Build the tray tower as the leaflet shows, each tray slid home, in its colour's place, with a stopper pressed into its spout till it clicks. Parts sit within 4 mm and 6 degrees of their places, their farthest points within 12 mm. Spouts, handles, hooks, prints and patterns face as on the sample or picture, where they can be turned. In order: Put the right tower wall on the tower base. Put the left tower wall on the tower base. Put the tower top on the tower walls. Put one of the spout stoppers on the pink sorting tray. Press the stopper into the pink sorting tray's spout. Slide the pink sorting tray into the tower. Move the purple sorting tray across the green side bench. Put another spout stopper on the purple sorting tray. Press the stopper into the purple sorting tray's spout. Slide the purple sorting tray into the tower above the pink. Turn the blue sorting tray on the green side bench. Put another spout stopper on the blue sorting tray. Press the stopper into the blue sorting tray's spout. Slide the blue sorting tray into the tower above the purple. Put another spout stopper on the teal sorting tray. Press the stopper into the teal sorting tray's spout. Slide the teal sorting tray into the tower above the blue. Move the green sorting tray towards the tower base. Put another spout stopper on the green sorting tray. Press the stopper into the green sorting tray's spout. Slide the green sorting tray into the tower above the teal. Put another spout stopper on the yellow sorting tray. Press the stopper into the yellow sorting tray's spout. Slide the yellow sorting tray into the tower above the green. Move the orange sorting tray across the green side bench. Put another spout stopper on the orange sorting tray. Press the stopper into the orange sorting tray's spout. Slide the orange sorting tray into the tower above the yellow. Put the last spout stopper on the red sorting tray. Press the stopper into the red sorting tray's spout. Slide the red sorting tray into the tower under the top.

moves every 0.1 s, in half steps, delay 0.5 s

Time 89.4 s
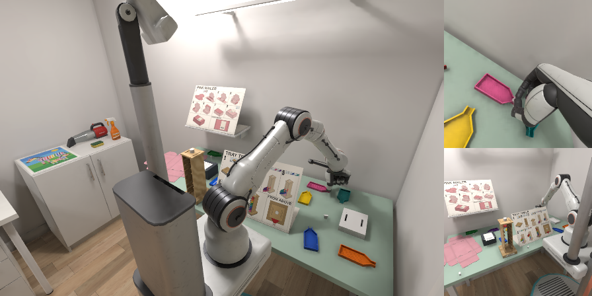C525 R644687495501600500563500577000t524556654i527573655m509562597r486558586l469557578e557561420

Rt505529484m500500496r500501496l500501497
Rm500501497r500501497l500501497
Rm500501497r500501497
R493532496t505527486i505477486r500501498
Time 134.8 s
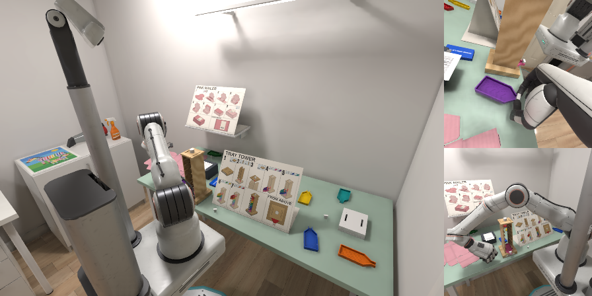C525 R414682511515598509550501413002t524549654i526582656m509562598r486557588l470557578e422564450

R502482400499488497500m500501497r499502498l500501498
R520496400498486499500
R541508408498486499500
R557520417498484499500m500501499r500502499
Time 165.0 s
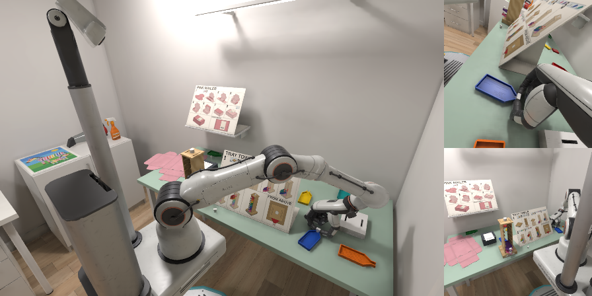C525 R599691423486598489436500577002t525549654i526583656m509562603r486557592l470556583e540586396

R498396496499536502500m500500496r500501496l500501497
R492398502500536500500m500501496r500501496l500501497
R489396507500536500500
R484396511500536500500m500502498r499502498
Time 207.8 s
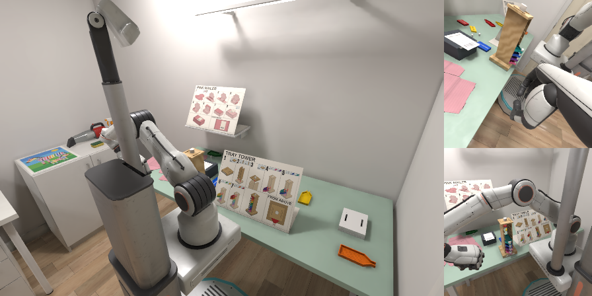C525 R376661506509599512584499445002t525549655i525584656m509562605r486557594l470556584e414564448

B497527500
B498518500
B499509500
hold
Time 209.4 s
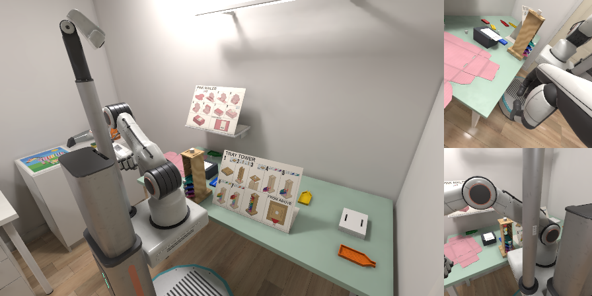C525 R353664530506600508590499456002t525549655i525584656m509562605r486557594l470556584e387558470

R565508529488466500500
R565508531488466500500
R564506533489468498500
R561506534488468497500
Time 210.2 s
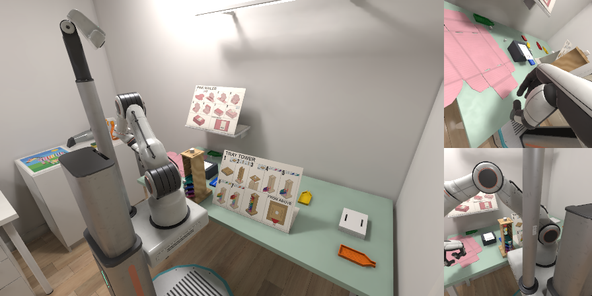C525 R382669542501599489600499506002t525549655i525584656m509562605r486557594l470556584e401550471

R559504537492466495500
R557504538493466493500
R556506539491466492500
R557506540491468492500
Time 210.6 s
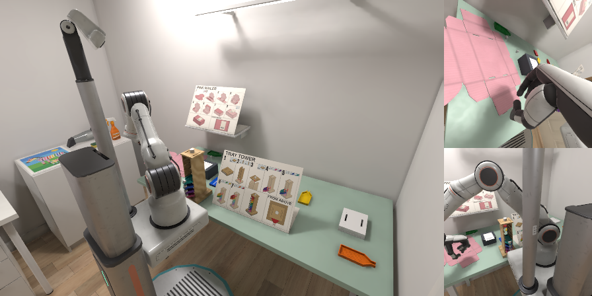C525 R395671550507598480595500532002t525549655i525584656m509562605r486557594l470556584e406549474

R556504542492468490500
R556504542493466489500
R555506544493466489500
R556506547493468489500
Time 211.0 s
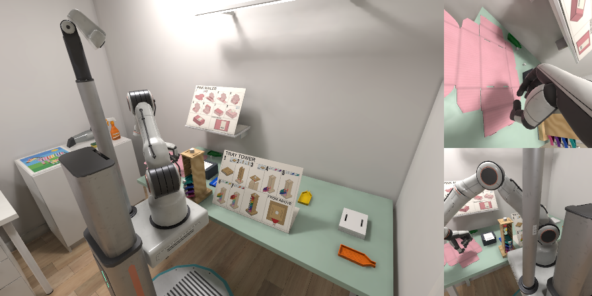C525 R407672557515596475585500552002t525549655i525584656m509562605r486557594l470556584e410549475

R555506548493468489500
R556506549494466487500
R558506550497466486500
R559508553497466486500
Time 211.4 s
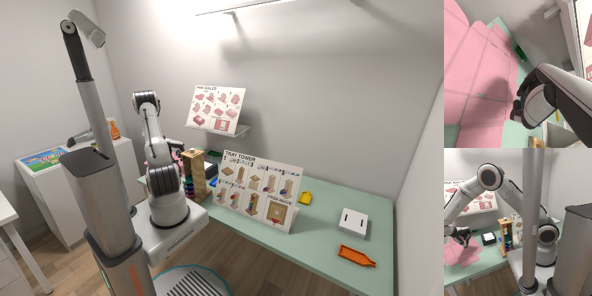C525 R420673566529592473569500572002t525549655i525584656m509562605r486557594l470556584e414550479

R558508555497468486500
R561508557498468485500
R560510559499468483500
R559510560501468484500
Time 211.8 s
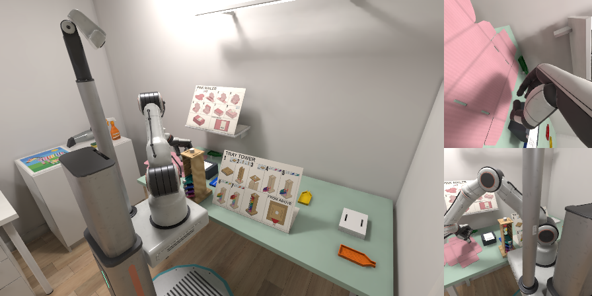C525 R435675578545586476546500589002t525549655i525584656m509562605r486557594l470556584e419553484

R561512561501468484500
R564514564502468482500
R563516565503470483500
R561518564505480489500
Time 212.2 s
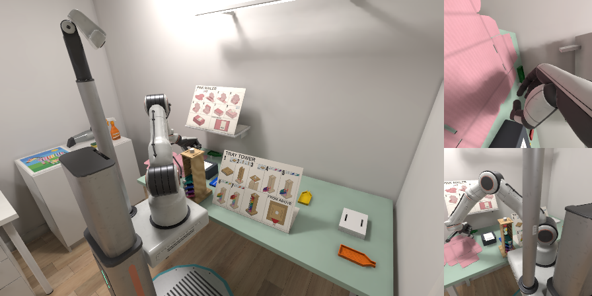C525 R449677591559579485523501597002t525549655i525584656m509562605r486557594l470556584e424558489

R557520557505490496500
R546520543
R531514526
R515506514
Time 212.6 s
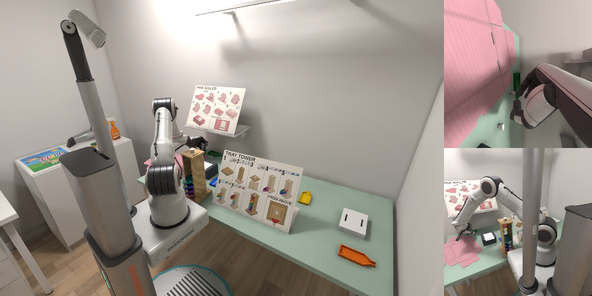C525 R463680606571571499500501600002t525549655i525584656m509562605r486557594l470556584e431565495

hold
hold
hold
hold
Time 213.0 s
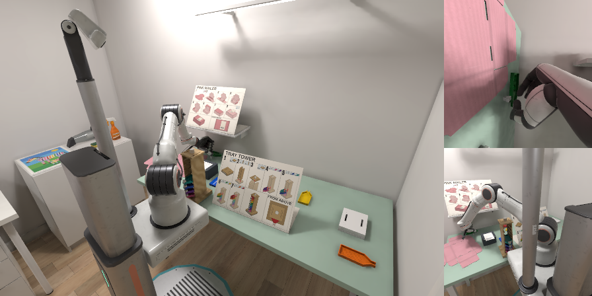C525 R474685617573568504493501600002t525549655i525584656m509562605r486557594l470556584e436573500

hold
R499496497
hold
hold
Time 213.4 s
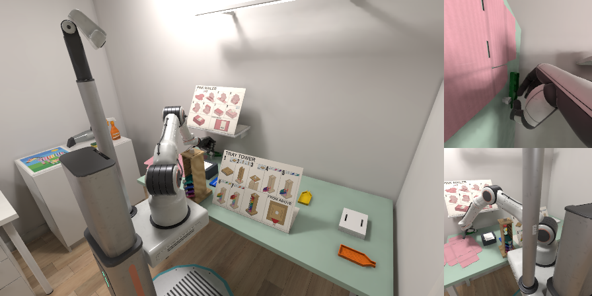C525 R475685619573568505493500600002t525549655i525584656m509562605r486557594l470556584e436574501

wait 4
R518498497498500499500
R533502497
R534508498
R524512499
R514514497
R505516496t500503500i500498500
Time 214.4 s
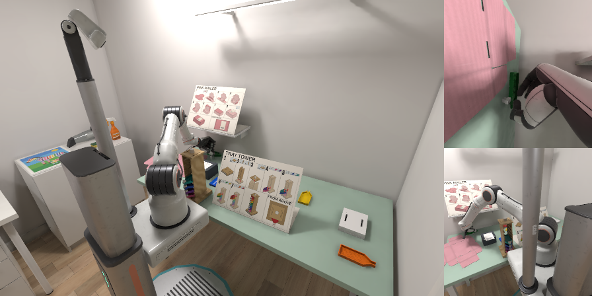C525 R475685619573568506493500600002t525549655i525584656m509562605r486557594l470556584e437574501

R499510497t500505500i501496500
R499504497i501495500
Rt500504500i501495500
Rt500503500i500495500
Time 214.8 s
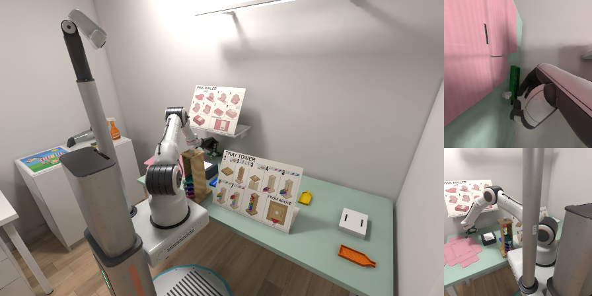C525 R482688619573568505493500600002t525549655i525584656m509562605r486557594l470556584e440575502

Rt500503500i500495500
Rt500499500i500498500
R499498497t500502498i500498498m500500499r500500499l500500499
R492488497t501505497i501496497m500500496r500500496l501500496
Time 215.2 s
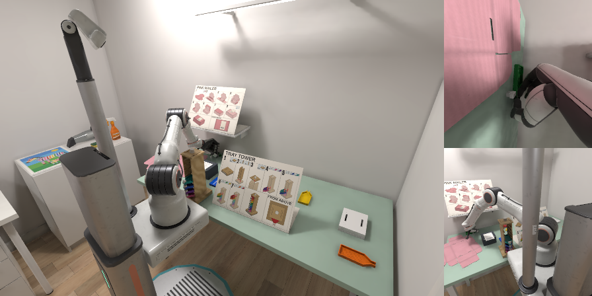C525 R482690619573568505493500600000t525553655i526581656m509562605r486557594l470556584e440577502

R482474496t501508496i501494496m500499495
R473462495t501505498i501495498m500500495r500500496l501501496
R468460492t500502499i500498499m500500495r500500496l501501496
R463462477500502500500i500499499m500500496r500500496
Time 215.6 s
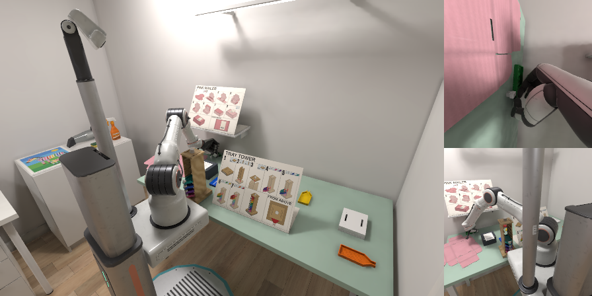C525 R482690619573568505493500600000t524555655i526577657m509562605r486557594l470556584e439576502

R457468459498506499500t500501499m500500496r500501496l500501497
R446474443498512499500t501503499i501497499m500500496r500501496l500501497
R434480433499518497500t501504499m500500496l500501497
R426482430499522497500i501496498m500501496r499501497l500501497
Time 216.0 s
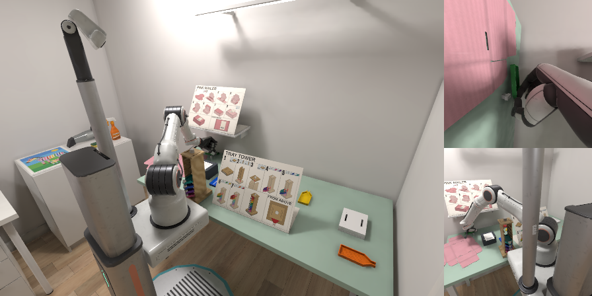C525 R477683618573568505493500600000t524556654i526576656m509562598r486557588l470557579e437572500

R425486432499524497500t501505498i501495498r499502498
R420488431499528497500t501506497i501494497m500502498r499502498l500501499
R421490430497532498500l500501499
R423490431497536498500t501507497i501494497m500501499r500502498
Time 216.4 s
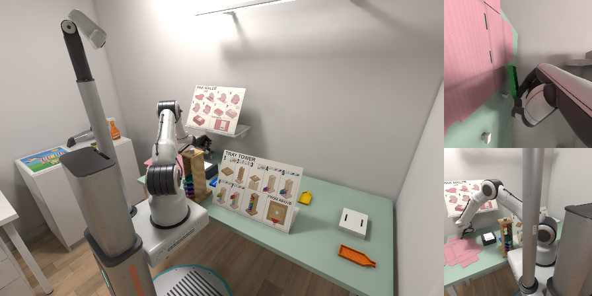C525 R465678606574568500500500600000t524556654i527576656m509562593r487557583l470558575e430564494

R427492431497538498500i501493497
R432494432497538498500
R438494433497538498500
R445496433497540498500
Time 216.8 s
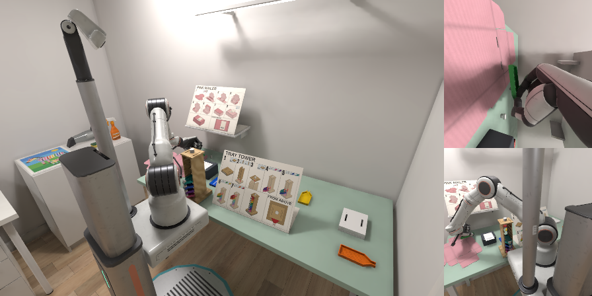C525 R450676593573567489516499599000t525557654i527576656m509564590r486559581l469559573e421561491

R450498433498540499500
R455498432498540499500
R460498428497540501500
R467498428499538502500
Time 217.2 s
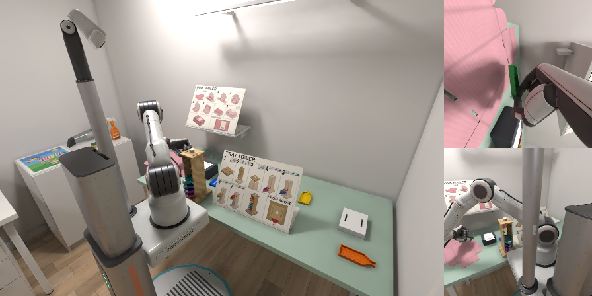C525 R433674576567566467545499589000t525557654i527576656m509564589r486561579l469560572e409564490

R473498426500538500500
R479500421500540500500
R485500418499538502500
R496500412499538502500
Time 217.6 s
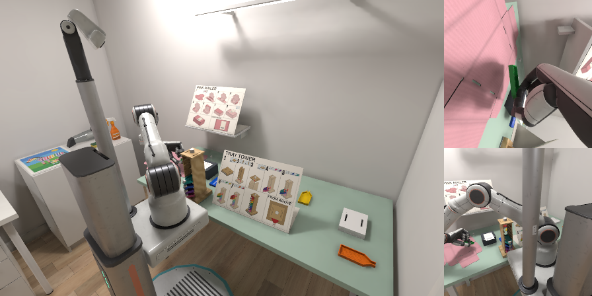C525 R422674560555566449569499573000t525557654i527576656m509564589r486561579l469560572e404568490

R505500409500538500500
R518502407500538500500
R528508409499538502500
R539520418499536502500
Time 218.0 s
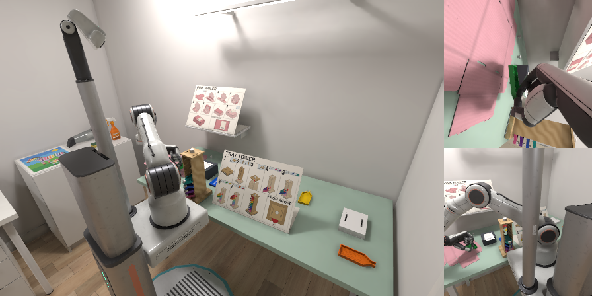C525 R416674542538567437586499551000t525557654i527576656m509564589r486561579l469560572e403566488

R541530438500532500500
R531536462498524499500
R516534482498514499500
R507520493
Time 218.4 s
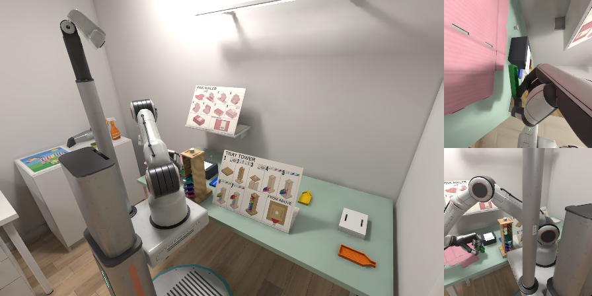C525 R418675522519568429597500525000t525557654i527576656m509564589r486561579l469560572e408559485

hold
Rt502506497i501494497
Rt501504498i500496498m500500499
R501500498t501503499i500497499m499500500r499501500
